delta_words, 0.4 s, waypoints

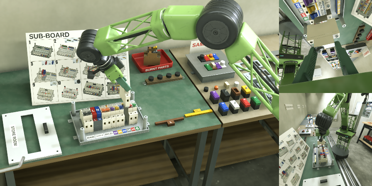R 1 989 1320, 53 82 19, -34 0 94, 45. Base. Camera 1165, 3 61 79, 100 -5 0

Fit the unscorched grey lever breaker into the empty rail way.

R right 1 down 5 near 1 tipaway 0 close 9 B500500500
